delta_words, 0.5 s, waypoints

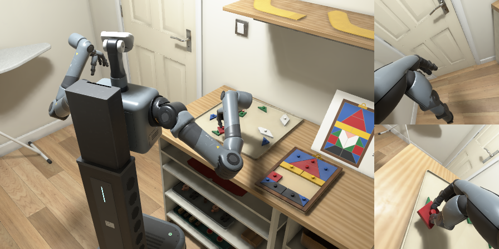R 151 1024 1461, 0 100 1, -54 0 84, 1, tips 16 33 123, 24 58 125, 6 43 70, -13 40 62. L -507 877 1826, 0 100 0, -42 0 -91, 96, tips 17 13 122, 29 -106 123, 6 -107 125, -18 -107 121. Base. Camera 1105, -2 57 82, 100 3 0

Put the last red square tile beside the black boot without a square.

R right 121 down 1 near 158 tipnear 1 cw 22 close 1t501503499i500497499m500500501r500500500 L right 0 tipaway 0 B500500500
